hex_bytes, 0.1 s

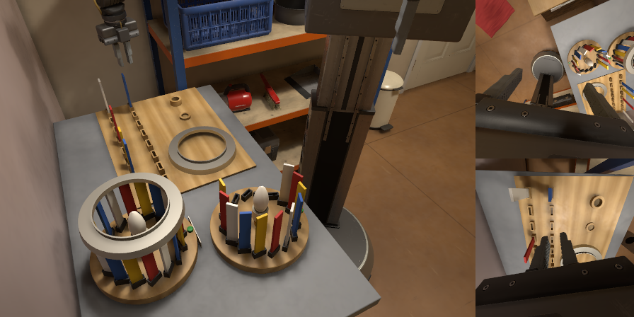R -358 520 1015, 1 100 -1, 76 0 65, 20. L 289 213 460, 0 100 0, -99 0 14, 110. Base. Camera 759, 0 68 73, 100 0 0

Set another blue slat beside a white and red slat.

8D87F28A28077F98CBD16800800800800800800000800800800
